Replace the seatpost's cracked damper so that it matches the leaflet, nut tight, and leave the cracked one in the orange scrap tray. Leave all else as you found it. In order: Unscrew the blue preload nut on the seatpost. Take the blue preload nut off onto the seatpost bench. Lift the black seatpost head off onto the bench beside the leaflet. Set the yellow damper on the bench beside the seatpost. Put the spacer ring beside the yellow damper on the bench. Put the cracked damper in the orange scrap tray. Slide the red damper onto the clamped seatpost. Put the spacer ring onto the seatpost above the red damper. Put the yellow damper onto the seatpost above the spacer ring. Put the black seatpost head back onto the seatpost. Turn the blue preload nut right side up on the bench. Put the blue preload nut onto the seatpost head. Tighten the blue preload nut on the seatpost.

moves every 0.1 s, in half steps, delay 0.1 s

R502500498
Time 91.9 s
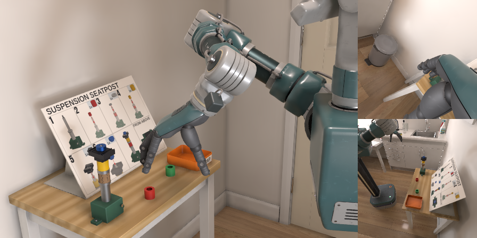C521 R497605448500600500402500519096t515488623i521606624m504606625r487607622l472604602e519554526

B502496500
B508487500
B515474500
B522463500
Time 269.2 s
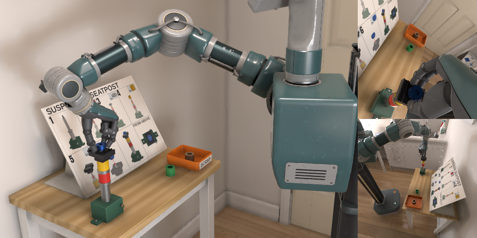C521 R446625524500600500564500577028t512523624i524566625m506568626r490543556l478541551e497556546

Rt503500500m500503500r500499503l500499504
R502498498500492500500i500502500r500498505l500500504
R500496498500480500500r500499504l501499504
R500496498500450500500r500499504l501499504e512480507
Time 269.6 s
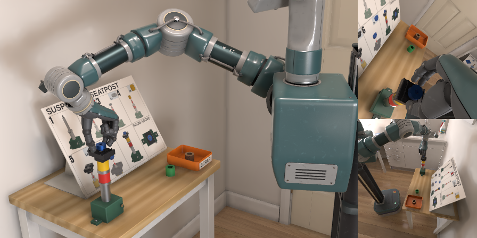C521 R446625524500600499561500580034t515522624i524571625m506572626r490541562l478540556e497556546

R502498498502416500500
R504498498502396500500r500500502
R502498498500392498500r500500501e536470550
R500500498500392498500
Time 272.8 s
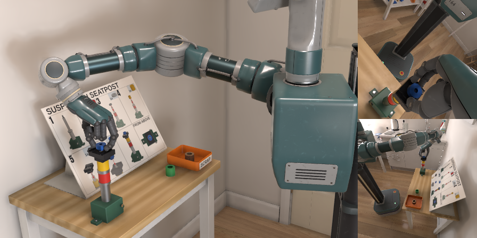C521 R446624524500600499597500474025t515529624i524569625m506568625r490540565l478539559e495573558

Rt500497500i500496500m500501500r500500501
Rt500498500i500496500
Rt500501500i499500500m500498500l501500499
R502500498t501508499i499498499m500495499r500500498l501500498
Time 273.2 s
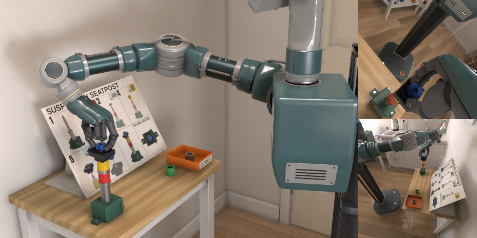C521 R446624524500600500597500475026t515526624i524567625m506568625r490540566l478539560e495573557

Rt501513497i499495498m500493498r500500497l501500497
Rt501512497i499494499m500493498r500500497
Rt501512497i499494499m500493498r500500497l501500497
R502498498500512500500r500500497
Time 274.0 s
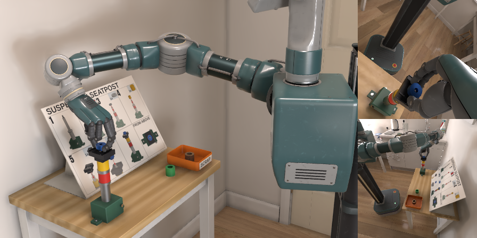C521 R446624524500600501583500445021t515530624i523566625m507566625r490540559l479539554e497573562

R500502498498610502500
R500502498498610502500e568482581
R500502500498610502500r499501499l500501499
R500502500500610502500e573464559
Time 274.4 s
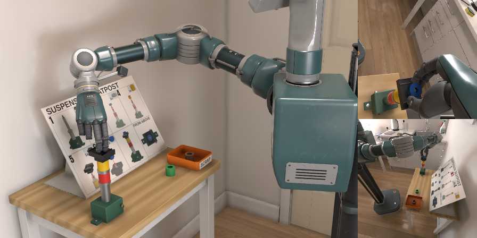C521 R446624524500600501519501402021t515530624i523566625m507566625r490541557l479540552e509571579

R498500500500610502500
R498500498500604504500r500502499l500501499e559434519
R498500498498594504500
R498498498498584502500e532402463
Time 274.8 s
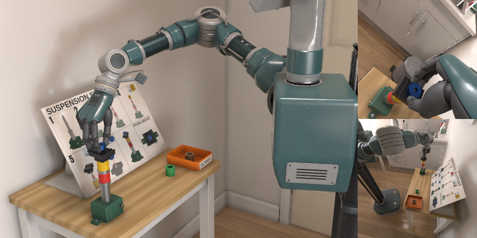C521 R447624524501600501444501417021t516530624i523566625m507565625r490542556l478541551e523560588

R496496498500572502500
R496496498502560502500e511406428
R498496500502552502500
R498496500500550502500
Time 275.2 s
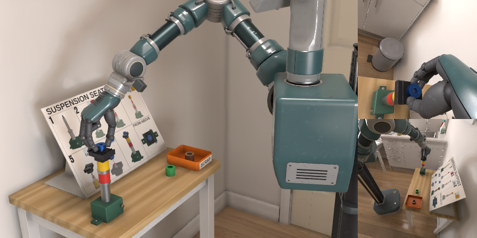C521 R447625524501600500411501454021t516529624i523565625m507564625r490543556l478542551e528540578

R498496498500554500500t500513496m499497498
R498496498502562500500e490480463
R498496498502566502500e483490471
R496496498502574502500e473508485
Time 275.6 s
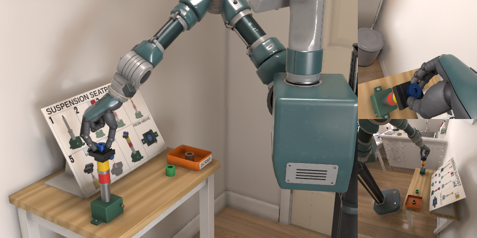C521 R447625524501600499400501494020t515529624i523565625m506564624r490543556l478542551e528533569

R496496500502590502500e455530488
R494496500502604502500e437548485
R494496498502610500500e425562481
R496496500502612500500t503514497i500496499m500498500e426554461
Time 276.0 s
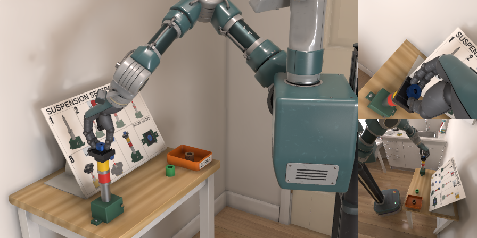C521 R447625524500600499418501557021t513528624i523564625m506564624r490543556l478542551e520538566

R498496500502612500500
R498496498502612500500i500498499
R498498498502612500500t505516496e444544445
R498498500502610500500
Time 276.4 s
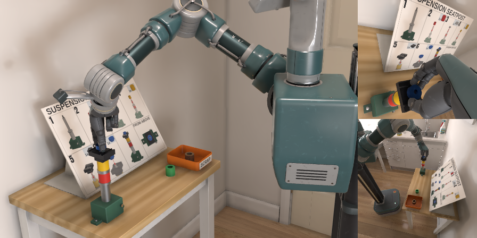C521 R446625524500600499485501599021t512528624i524564625m506564625r490543556l478542551e506546556

R500498502500610500500t506514496i499497499e460540452
R500498500500598500500t504509498i500498500m500498500
R500498500500568500500t501501500i500499500m500499500
R500498500500538498500t500499500i500501500m500500499e489514485
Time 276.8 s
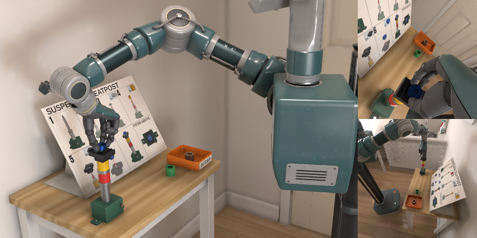C521 R446625524499600500555501583021t512529624i524564625m505565625r490543556l478542551e498554547

R502498498500516498500t500498500i500502500m500501500
R502498496t501499500i500503500m500502500
Rt501498500i500503500m500502500
Rt502495500i500504500m500504500r500498502l500499502
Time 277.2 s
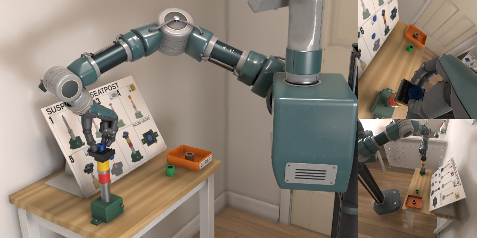C521 R446625524500600500564500577026t512526624i524566625m505567625r490543556l478542551e497556545

Rt502496500m501503500r500499504l500499503
R502500496500498500500t502498500i500503500r500497505l501498506
R502500498500488500500m501501500r500499506l500499504
R502498498500472500500m500501500l500500503
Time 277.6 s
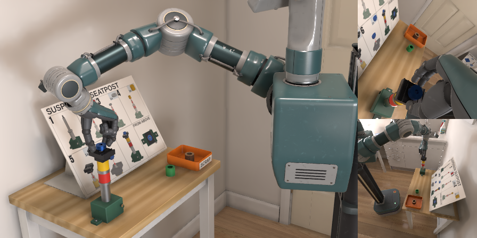C521 R446625524500600500563500578033t514522624i524570625m506570625r490540561l478540555e497556545

R502498498500440500500r500501503l500500502
R502498496500408500500r500500502
R502498496500394500500r500500502l501500501e534464538
R502498498502392500500l501500501
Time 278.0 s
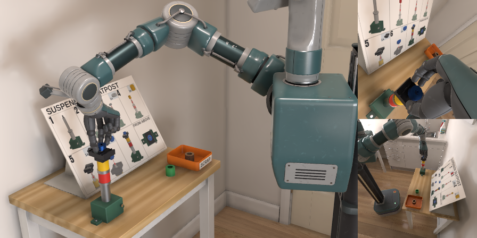C521 R446625524500600499517501599034t514522624i524571625m506571625r490540565l478540558e500552550

R502498498502392498500r500500501
R502500498500392498500e545490574
R502500498500392500500l500499501
R502500496500390500500e554510587
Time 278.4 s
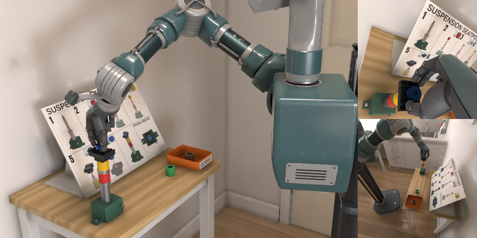C521 R446625524501600500441501581034t514522624i524571625m506571625r490540566l479540559e509547562

R502500496500390500500
R502500498500394500500
R502500500500402500500e547540572
R500502500500408500500
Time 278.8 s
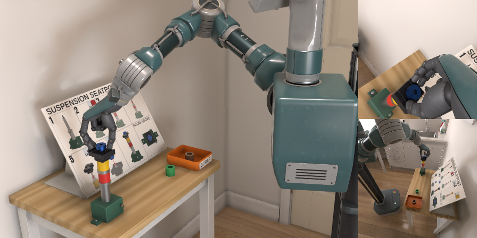C521 R446624524500600500401500514034t514522624i524571625m506571625r490540566l478539560e521551581

R500502498500414500500
R500500498500420500500
R500500500500424500500
R500500500500424498500
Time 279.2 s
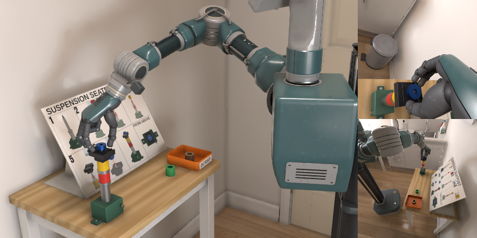C521 R446624524500600501412500453034t514522624i524571625m506571625r490540566l478539560e526560591

R500502498500422498500
R500502498500420500500
R502502498500412500500
R502500496500402498500e447544470
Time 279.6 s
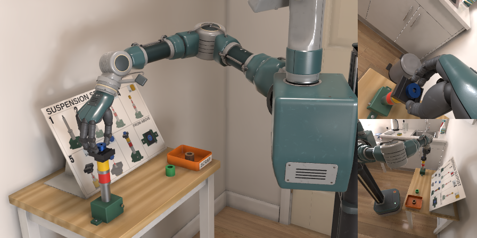C521 R446625525500600501459501409034t514522624i524571625m506571625r490540566l478539560e521575592

R502500496500394498500
R502500494500390500500i500500501
R504500496502390500500e424516422
R504500498502390500500i500501501
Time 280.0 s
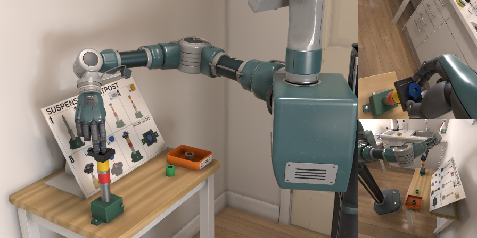C521 R446624524500600499527499404034t514522624i523571625m506571625r490540566l478539560e510580584

R502498498502390500500e434500407
R502500498504392498500t500502500i501499500m500499500
R502498498504408500500t501504499i500497499e460478420
R502498498504428500500t501510498i500494499m500496499r500500498l501501498e477454435
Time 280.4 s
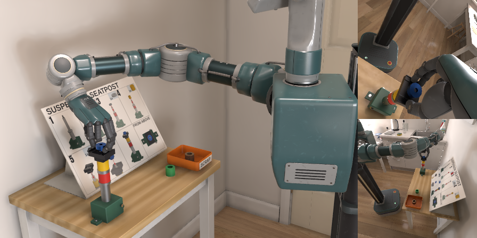C521 R446625524500600499587499451033t515523624i524570626m506571625r490540566l478539560e497581566

R502498500504458500500t501514497i499492498m500493498r500500497l501500497e488458455
R502498500502484500500t499498501i500502500m500500501r500500501l500500501
R502498500t499495501m500502501r500500502l500500502
Rt499496501i500502501
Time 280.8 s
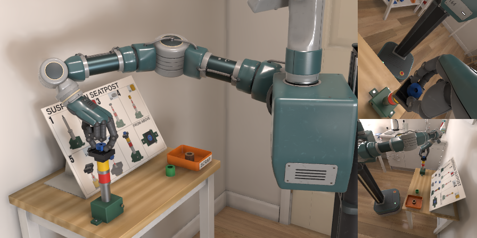C521 R446625524500600499597500475025t515527624i523568625m506568625r490540565l479539559e495574557

Rt500504499i500498500m500498499r500500499l500500499
Rt501510498i500495499m500495499r500500497l500500497
Rt500503500i500497500m500497500r500499500l501500500
Rt500498500i500501500m500501500r500500501l500500501
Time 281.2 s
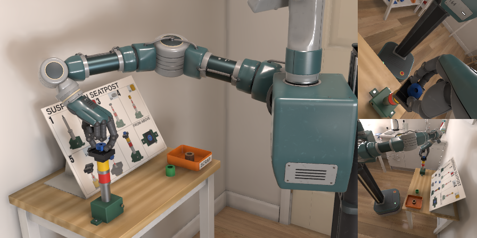C521 R446625524500600500597500475023t515529623i524567625m506567625r490540564l479539558e495574557

Rt500503499i500498499m500498499r500500501l500500501
Rt501509498i499496499m500496499r500500497l500500498
Rt501512497i499494499m500494498
R502500498500502500500r500500497l501501497
R502500498500518500500t500511497i499493498m500494498r500500497
